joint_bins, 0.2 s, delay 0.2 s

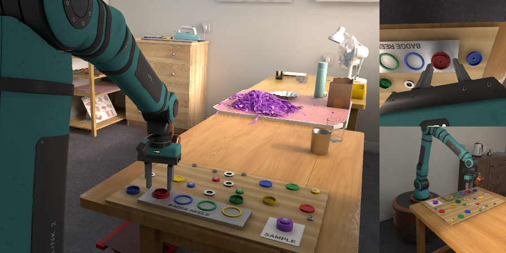R joints 1 7 115 0 59 -1, 669 -7 51, -1 0 -100, 0 100 0, 49. Camera -244 -292 508, 94 21 -29, 22 -97 3

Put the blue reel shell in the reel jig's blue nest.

119 132 127 128 125 137 114
